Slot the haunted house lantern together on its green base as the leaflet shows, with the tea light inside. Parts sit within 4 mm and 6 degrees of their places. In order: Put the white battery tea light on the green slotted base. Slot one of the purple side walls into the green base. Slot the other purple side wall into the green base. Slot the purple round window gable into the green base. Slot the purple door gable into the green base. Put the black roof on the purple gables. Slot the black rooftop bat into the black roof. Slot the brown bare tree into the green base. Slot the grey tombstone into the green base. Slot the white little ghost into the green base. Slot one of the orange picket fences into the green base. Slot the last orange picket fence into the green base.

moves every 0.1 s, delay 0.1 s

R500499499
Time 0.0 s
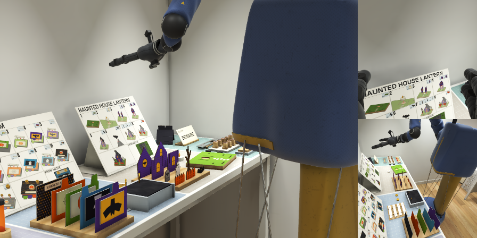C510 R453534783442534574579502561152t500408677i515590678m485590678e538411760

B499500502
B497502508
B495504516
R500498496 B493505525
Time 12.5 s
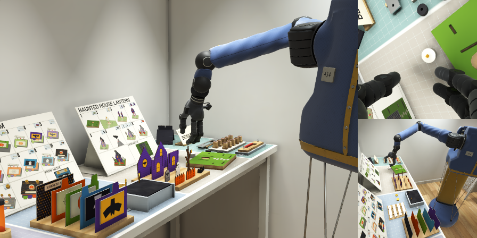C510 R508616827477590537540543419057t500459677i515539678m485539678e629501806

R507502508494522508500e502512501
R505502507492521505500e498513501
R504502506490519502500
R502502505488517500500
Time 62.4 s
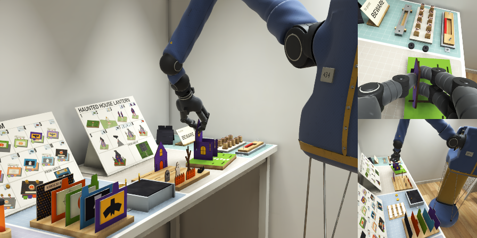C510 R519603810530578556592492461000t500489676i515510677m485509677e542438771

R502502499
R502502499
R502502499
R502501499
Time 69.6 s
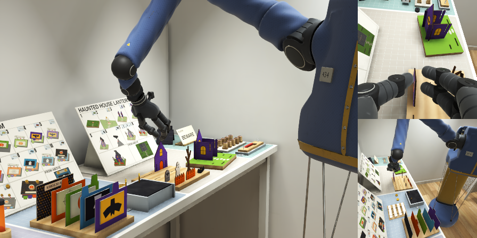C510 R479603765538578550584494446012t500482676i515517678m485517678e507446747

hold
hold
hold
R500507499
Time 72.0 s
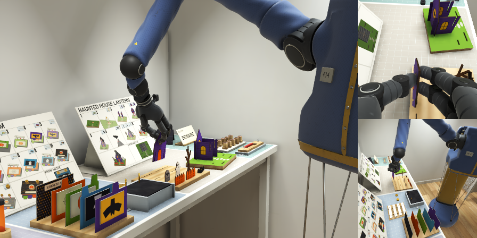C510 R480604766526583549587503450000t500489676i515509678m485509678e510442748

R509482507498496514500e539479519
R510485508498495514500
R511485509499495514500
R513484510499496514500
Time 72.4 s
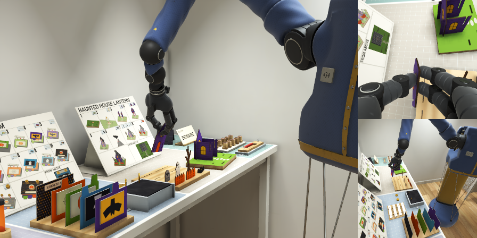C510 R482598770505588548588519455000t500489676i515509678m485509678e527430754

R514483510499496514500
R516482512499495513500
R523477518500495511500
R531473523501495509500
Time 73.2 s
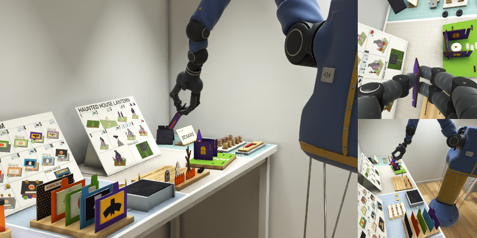C510 R504578787479584549585541467000t500489676i515510678m485509678e572410760

R546482528504503481500e504492491
R540490524504505477500e496512513
R535504521503506475500e485532533
R533517519503506474500e470545541
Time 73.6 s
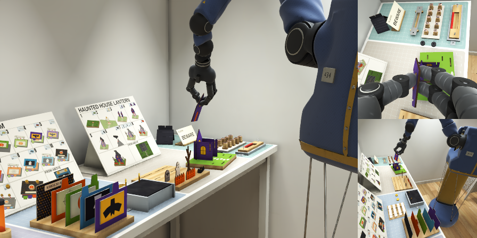C510 R523573799504584554592518465000t500489676i515510678m485509678e579406757

R526530513503505479500e456548534
R515540506503503486500
R507538501
R503528499
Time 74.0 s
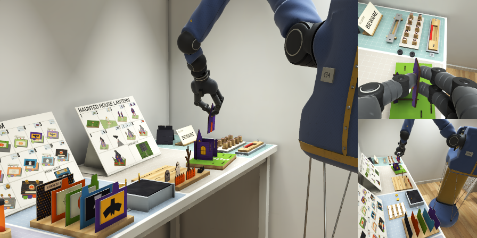C510 R533587805527579555592496460000t500489676i515510678m485509678e566423771

R503516498501500499500
hold
R501500499
hold
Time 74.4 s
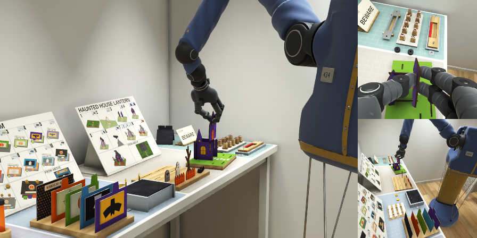C510 R534593804529578555592495460000t500489676i515510678m485509678e559430774

hold
hold
R501501500499500499500
R501503500499499498500
R500507500499499498500
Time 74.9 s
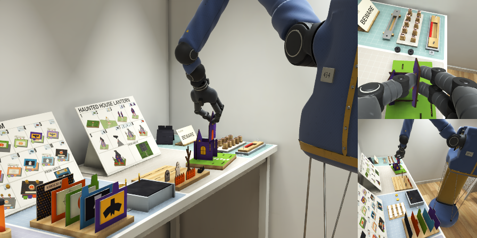C510 R533593804529578555592494460000t500489676i515510678m485509678e559430774

R500510500
R501513500
R502513499
R501512499
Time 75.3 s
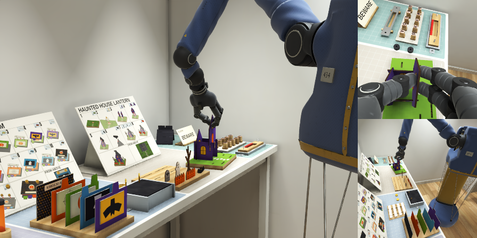C510 R533598805530578554592492461000t500489676i515510678m485509678e556434776

R501510499
R501506499
hold
hold
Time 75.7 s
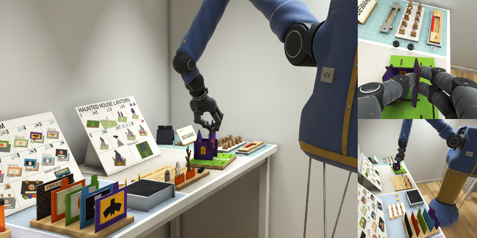C510 R533603805530578555592492461000t500489676i515510678m485509678e554439778

hold
R502499499
R503501499
R502502500
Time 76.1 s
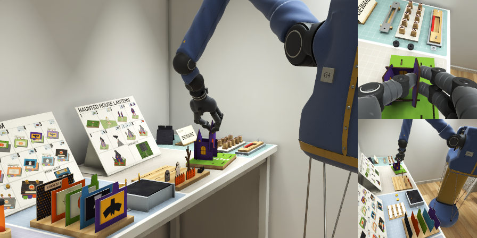C510 R533603804530578555592492461000t500489676i515510678m485509678e554439778

R502502500
R501501499
R501501499
R501502499
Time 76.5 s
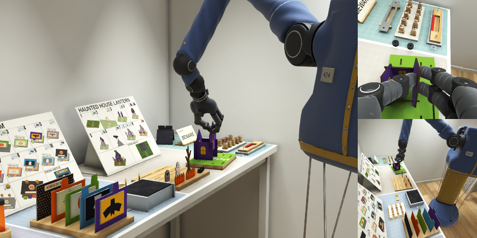C510 R534604804530578555592492461000t500489676i515510678m485509678e553440778

R501503499
R501504500
R501504500
R501504499
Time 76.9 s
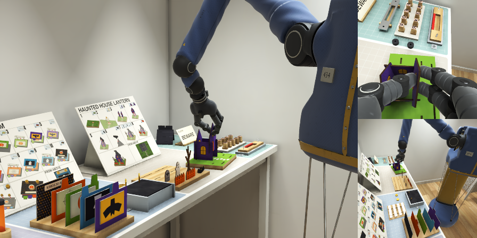C510 R534606804530578555592492461000t500489676i515510678m485509678e552441779

R501504499
R501504499
R502505499
R502505499
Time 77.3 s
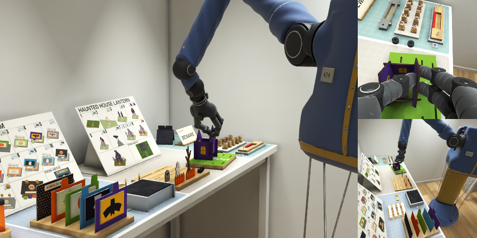C510 R533608805530578555592492461000t500489676i515510678m485509678e551443780

R501505499
R501504499
R501504499
R501504499
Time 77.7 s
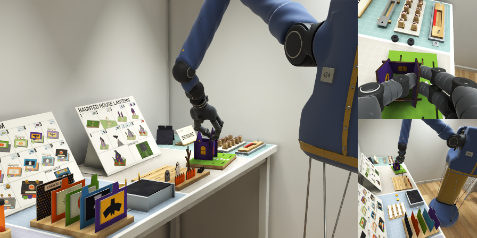C510 R533611804530578554592492461000t500489676i515510678m485509678e550446781

R501504499
R501503499
R501503499
R501502500
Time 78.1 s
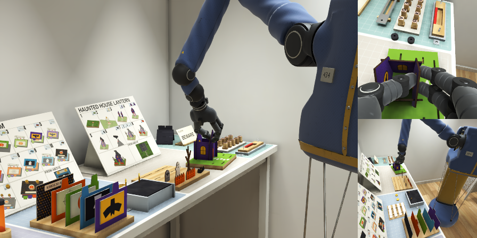C510 R533613804530578555592492461000t500489676i515510678m485509678e549448782

R501498499
hold
R502499500i500491496m500491496
hold
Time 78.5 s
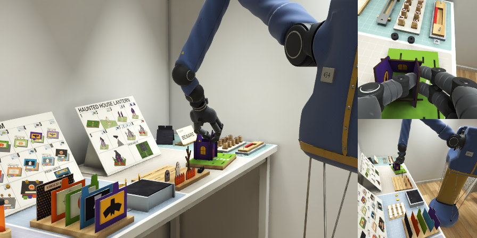C510 R533614804530578555592492461000t500489676i515510678m485509678e549448782

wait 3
R501500499
R501501499
hold
hold
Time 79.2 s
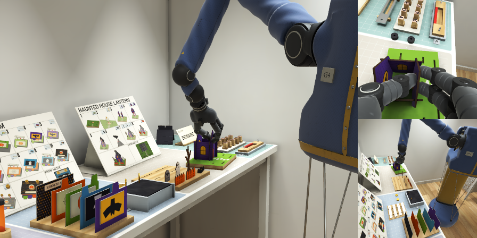C510 R533614804530578555592492461000t500489676i515509677m485509678e549448782

R501499500
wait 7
Rt500509496i500492497m500492497
Rt500504499i500497499m500497499
R501500499t500499500i500501500m500501500
Rt500498500i500502500m500502500
Rt500497500i500503500m500503500
R502500500t500496500i500504500m500504500
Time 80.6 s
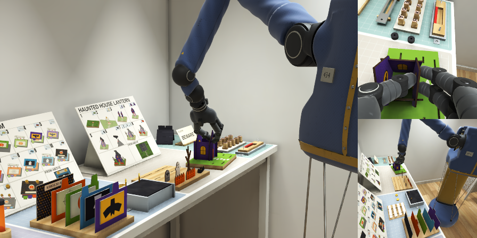C510 R533614804530578555592492461002t500487676i515511678m485511678e549449782

Rt500495500i500505500m500506500
Rt500497500
R501498499
hold
